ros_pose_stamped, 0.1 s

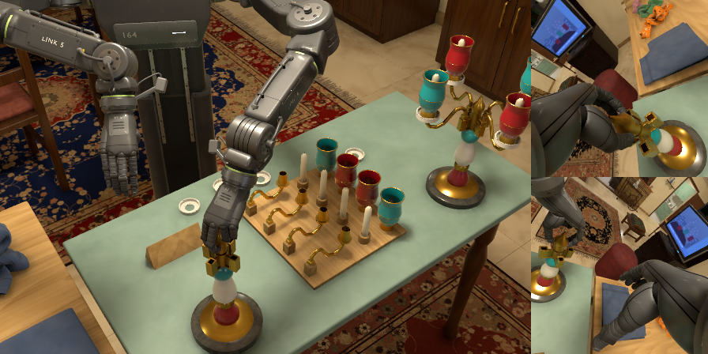R 574 -26 369, 0 0 -100, 100 0 0, 81, tips 13 -10 103, 18 89 104, 3 90 105, -11 90 102, -24 88 86. L 671 129 277, 0 1 -100, -81 58 1, 28, tips 13 -21 104, 20 -61 105, 5 -60 105, -8 -34 51, -18 -34 46. Base. Camera 1412 151 1090, -74 6 -67, 9 100 -1
right_pose: {position: {x: 0.5744, y: -0.0255, z: 0.3687}, orientation: {x: -0.707, y: -0.707, z: 0.002, w: 0.000}}
right_gripper: {position: 0.0806}
right_thumb: {thumb_x: 0.0125, thumb_y: -0.0104, thumb_z: 0.1033}
right_index: {index_x: 0.0177, index_y: 0.0890, index_z: 0.1043}
right_middle: {middle_x: 0.0033, middle_y: 0.0896, middle_z: 0.1053}
right_ring: {ring_x: -0.0105, ring_y: 0.0899, ring_z: 0.1022}
right_little: {little_x: -0.0237, little_y: 0.0878, little_z: 0.0858}
left_pose: {position: {x: 0.6706, y: 0.1291, z: 0.2768}, orientation: {x: -0.456, y: 0.890, z: 0.006, w: 0.001}}
left_gripper: {position: 0.0277}
left_thumb: {thumb_x: 0.0127, thumb_y: -0.0205, thumb_z: 0.1045}
left_index: {index_x: 0.0204, index_y: -0.0612, index_z: 0.1054}
left_middle: {middle_x: 0.0052, middle_y: -0.0604, middle_z: 0.1051}
left_ring: {ring_x: -0.0082, ring_y: -0.0339, ring_z: 0.0505}
left_little: {little_x: -0.0182, little_y: -0.0338, little_z: 0.0456}
base: {forward: 0.0000, left: 0.0000, turn_left: 0.000}

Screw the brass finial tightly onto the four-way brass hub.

right_pose: {position: {x: 0.5747, y: -0.0257, z: 0.3684}, orientation: {x: -0.707, y: -0.707, z: 0.002, w: 0.000}}
left_pose: {position: {x: 0.6699, y: 0.1276, z: 0.2771}, orientation: {x: -0.664, y: 0.747, z: 0.000, w: 0.000}}
left_gripper: {position: 0.0258}
left_thumb: {thumb_x: 0.0127, thumb_y: -0.0215, thumb_z: 0.1045}
left_index: {index_x: 0.0204, index_y: -0.0582, index_z: 0.1054}
left_middle: {middle_x: 0.0052, middle_y: -0.0575, middle_z: 0.1051}
left_ring: {ring_x: -0.0082, ring_y: -0.0339, ring_z: 0.0555}
left_little: {little_x: -0.0172, little_y: -0.0327, little_z: 0.0505}
base: {forward: 0.0000, left: -0.0001, turn_left: 0.000}
